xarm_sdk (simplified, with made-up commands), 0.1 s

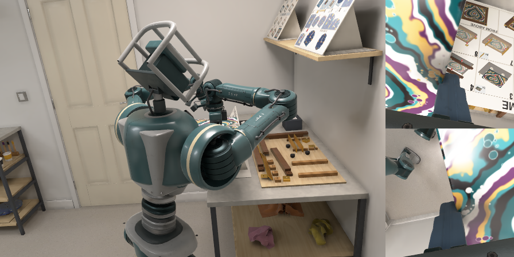R 323 78 316, 0 0 -100, 66 75 0, 0. L 491 273 316, 27 -22 -94, 65 76 1, 0. Base. Camera -437 -795 770, 56 76 -33, 78 -62 -11
right.set_servo_cartesian([323.2, 78.4, 315.8, 179.9, -0.2, 138.7])
right.set_gripper_position(0)
left.set_servo_cartesian([490.8, 273.3, 315.7, 179.6, 20.3, 139.0])
left.set_gripper_position(0)
base.move(0.0, 0.0, 0.0)

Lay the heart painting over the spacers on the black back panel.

right.set_servo_cartesian([323.3, 79.5, 316.1, 179.9, -0.1, 138.7])
right.set_gripper_position(9)
left.set_servo_cartesian([490.5, 274.0, 315.7, 179.7, 20.3, 139.0])
base.move(-0.7, 3.9, 0.0)
